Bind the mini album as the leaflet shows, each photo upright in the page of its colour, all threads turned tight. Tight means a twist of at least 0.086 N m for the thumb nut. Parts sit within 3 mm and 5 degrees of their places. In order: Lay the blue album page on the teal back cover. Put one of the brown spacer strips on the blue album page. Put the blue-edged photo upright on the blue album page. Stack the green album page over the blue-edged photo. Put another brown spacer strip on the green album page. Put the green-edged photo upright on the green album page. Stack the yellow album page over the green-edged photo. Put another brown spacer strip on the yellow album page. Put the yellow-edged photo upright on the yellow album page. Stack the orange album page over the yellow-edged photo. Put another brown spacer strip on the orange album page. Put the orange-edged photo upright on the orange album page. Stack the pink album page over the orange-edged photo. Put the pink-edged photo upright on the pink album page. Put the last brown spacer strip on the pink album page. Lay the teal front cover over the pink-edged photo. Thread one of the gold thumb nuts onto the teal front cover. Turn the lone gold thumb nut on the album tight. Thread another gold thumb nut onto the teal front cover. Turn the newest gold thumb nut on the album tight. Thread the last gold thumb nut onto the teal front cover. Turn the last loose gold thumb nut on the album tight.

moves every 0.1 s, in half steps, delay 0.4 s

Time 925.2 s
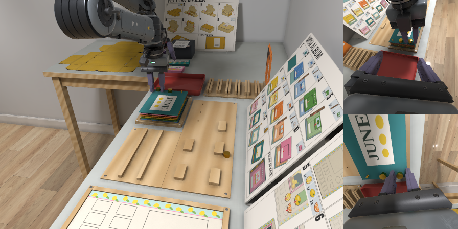C531 R482608471501600500400501492028e460524389 L487593498523555420409540502094e410513557

R500500500501384501500
R500500500499384501500
R500500500499384501500
R500500500500384500500
R501500499500384500500
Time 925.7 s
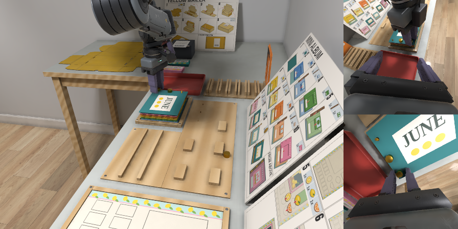C531 R482608471501600501464501407028e479521391 L487593498523555420409540502094e410513557

R500500500499384501500e557472527
R500500503499382501500
R499500501500382500500
R500498500500384500500
R500500500499384501500
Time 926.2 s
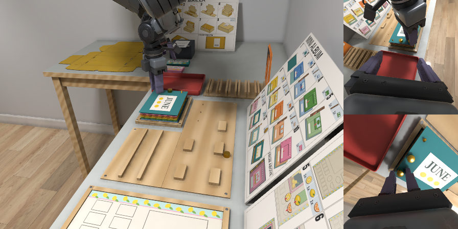C531 R482608470500600500576500435028e497514398 L488593498523555420409540502094e410513557

R499500501499384501500
R499500501500384500500e533468535
R500500500500382500500
R500500500499382501500
R501498501499394501500
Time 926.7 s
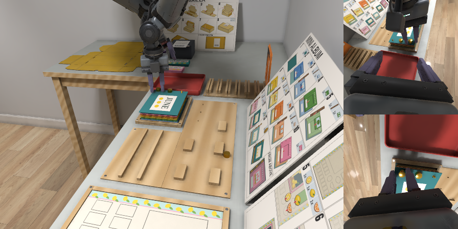C531 R482608471500600500596500529028e510504409 L488593498523555420409540502094e410513557

R500498500501438501500
R499500499500480500500
hold
hold
R501500501500502500472
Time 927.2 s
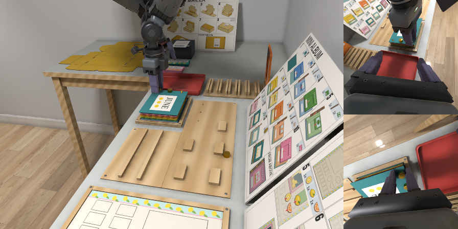C531 R483608471500600500532500595028e517496418 L488593498523555420409540502094e410513557

hold
hold
hold
hold
hold
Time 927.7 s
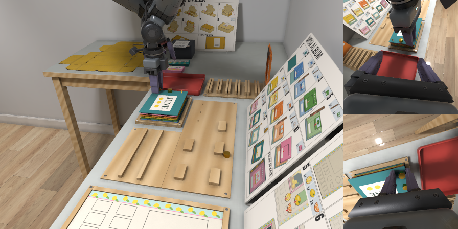C531 R482608471500600500531500595028e517496419 L488593498523555420409540502094e410513557

R499500499500510500500
R499500499500554500500
R497500500501596501500
R497500500501614501500
R496500502501618501500e462542455
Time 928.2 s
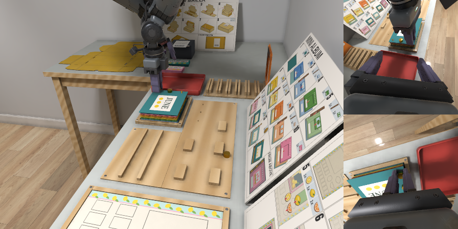C531 R483608471501600500539500592017e517496419 L488593498523555420409540502094e410513557

R496500502500618500500
R496502502500620503500
R496502502501620501500
R495502503501618501500
R495500503501618501500
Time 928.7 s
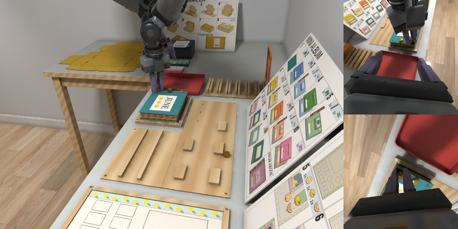C531 R483608471501600500598499520017e509505408 L488593498523555420409540502094e411513557

R496500504501618501500e440534471
R496500504501618501500
R496500504501618501500
R496500504501618501500
R497500506501620501500
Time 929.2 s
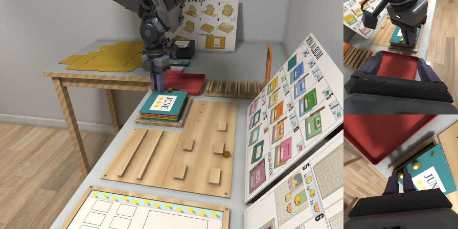C531 R484608471501600500561499421017e496514399 L488593498523555420409540502094e411513557

R497500503501618501500
R497500503503618500500
R499500501503620500500
R499500501501618501500
R499500501501618501500
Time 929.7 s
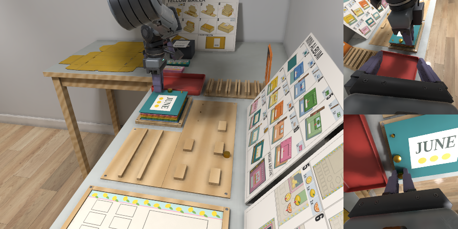C531 R484608471500600499446500416017e478521393 L488593498523555420409540502094e411512557

R500500500500618500500
R500500500500618500500
R499500499500620500500
R499500499500620500500
R499500499500616500500
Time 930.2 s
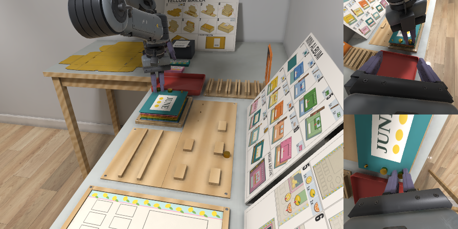C531 R483608471500600500400500501016e461524390 L487593498523555420409540502094e411512557

R497502500500616500500
R496502499500616500500
R496502499500616500500
R494502500500616500500
R494502500500618500500
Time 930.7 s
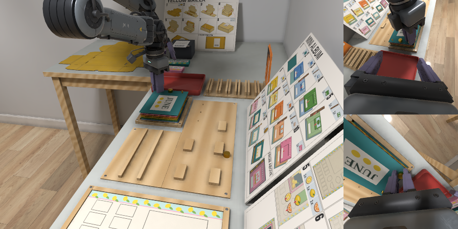C531 R483608470500600500458500591017e448524392 L488593498523555420409540502094e411512557

R494502500500618500500
R497502500500616500500
R496502499500604500500
R494502497500562500500
R494502497500520503500
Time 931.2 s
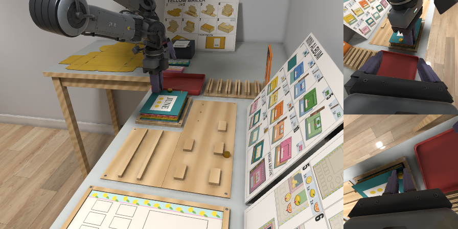C531 R483609471500600500564500577017e438523402 L488593498523555420409540502094e411512557

R494502497500502503500
hold
R499500499500500500500
hold
hold
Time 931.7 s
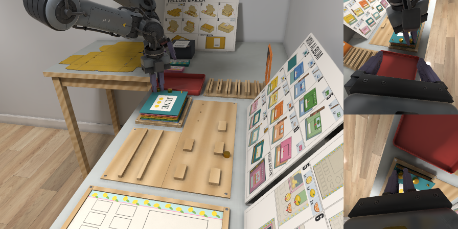C531 R483609471500600500593499536017e432522410 L488593498523555420409540502094e411512557

hold
R499500499500500500500
hold
hold
hold
R499500499500498500511
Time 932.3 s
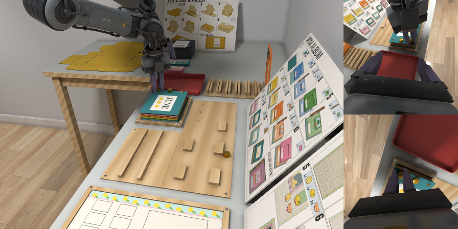C531 R483609471500600500594499535017e432522410 L488593498523555420409540502094e411512557

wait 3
R500500500
hold
R501500501500496500500
R499500501500458500500
R496500499500412500500
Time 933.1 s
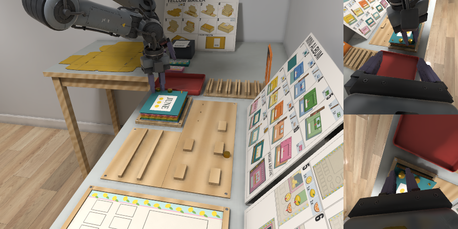C531 R483609471500600500594500535028e432521410 L487593498523555420409540502094e411512557

R497500497500388500500
R497500497500382500500
R500498500500382500500
R500498497500382500500
R500498500500384500500
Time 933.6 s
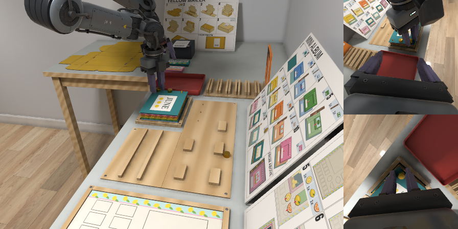C531 R482609471500600500562500579028e437523402 L487593498523555420409540502094e411512557

R500500500499384501500
R500500500500384503500
R500500500501384501500
R500500500500384500500
R500500500500384500500
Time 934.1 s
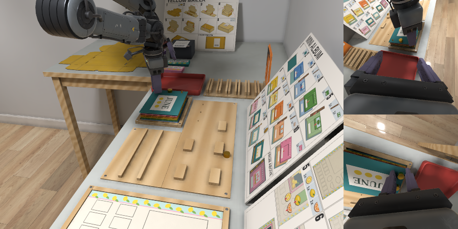C531 R482608471501600500455501589028e448524392 L487593498523555420409540502094e411512557

R500500500501384501500
R500500500499384501500e554496500
R499500501499382501500
R500500503500384500500
R499500499500384500500
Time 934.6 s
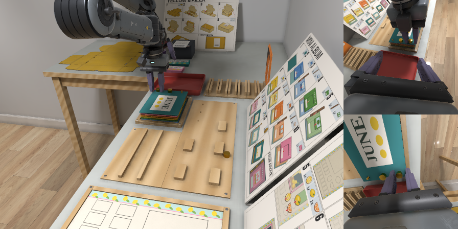C531 R482608470501600501400501499028e459524389 L487593498523555420409540502094e411512557

R500500500499384501500
R501500501499384501500
R500500500499384501500
R500500500499384501500
R500500500500384500500
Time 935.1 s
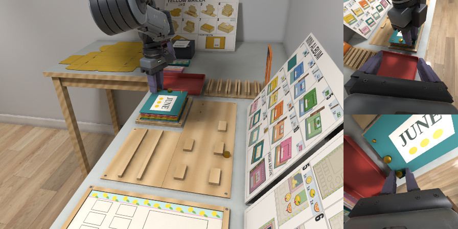C531 R482608471501600500458500409028e478521391 L488593498523555420409540502094e411512557

R500500500500384500500
R500500500499384501500e552472528
R499498501499384501500
R499498501499384501500
R500500500500384500500
